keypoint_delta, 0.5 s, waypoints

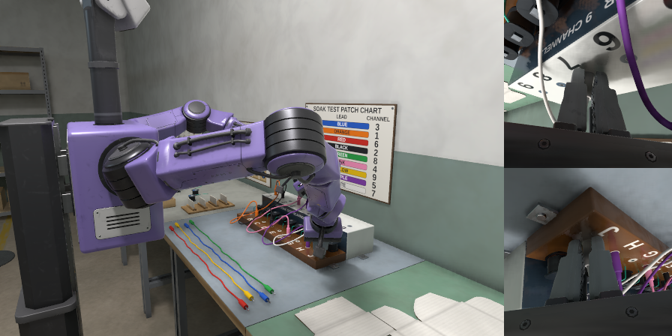R 185 415 914, 6 81 58, -100 1 9, 10. L 226 356 1076, 53 81 -25, 43 0 90, 10. Base. Camera 462, 0 20 98, 100 1 0

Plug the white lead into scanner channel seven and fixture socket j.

R500498500517501498480500501 L500499500506501514493501486 B500500500
